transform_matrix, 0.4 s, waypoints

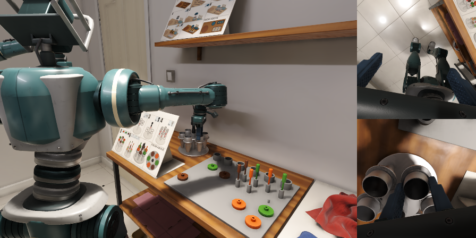R 484 -458 112, 0 0 -100, -97 25 0, 40. L 309 170 389, 0 0 -100, 0 -100 0, 110. Base. Camera -552 -432 511, 96 8 -28, 8 -100 -1
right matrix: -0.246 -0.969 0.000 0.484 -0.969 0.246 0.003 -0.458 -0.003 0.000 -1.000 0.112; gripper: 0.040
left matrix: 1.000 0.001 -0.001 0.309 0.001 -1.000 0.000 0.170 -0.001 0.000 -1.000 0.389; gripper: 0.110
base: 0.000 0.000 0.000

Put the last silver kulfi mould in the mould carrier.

right matrix: -0.247 -0.969 0.001 0.484 -0.969 0.247 0.003 -0.459 -0.003 0.000 -1.000 0.106; gripper: 0.051
